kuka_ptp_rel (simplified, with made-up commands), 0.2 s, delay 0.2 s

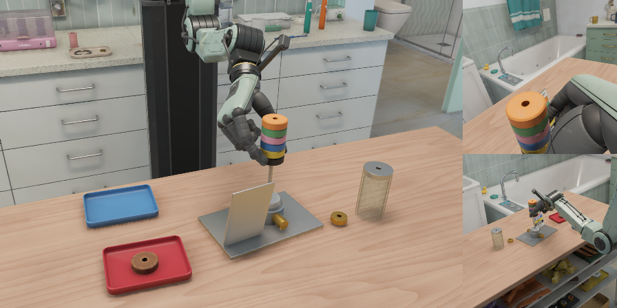R joints -3 12 95 -17 -56 78, 752 11 1009, 58 38 -72, 54 -84 0, 25, tips 20 24 149, 20 84 150, 8 54 76, -14 51 67. Torso joints 769. Camera 1489 -292 1438, -84 26 -48, 28 96 3

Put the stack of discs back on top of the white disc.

PTP_REL {A1 0.05, A2 -0.24, A3 -1.97, A4 -0.48, A5 2.13, A6 0.80}
GRIP(10.0)
